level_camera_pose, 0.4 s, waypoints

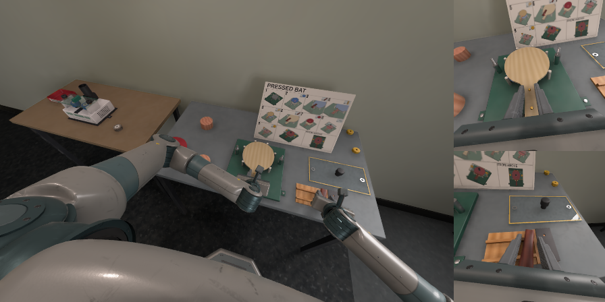R 438 710 297, 36 68 63, 87 0 -50, 43. L 129 680 395, 22 65 73, 96 0 -29, 27. Base. Camera 1564, 0 79 61, 100 0 0
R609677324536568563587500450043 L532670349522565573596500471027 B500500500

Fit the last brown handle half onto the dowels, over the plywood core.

R609678324536568563587501450009 L532672349522566572596500471000
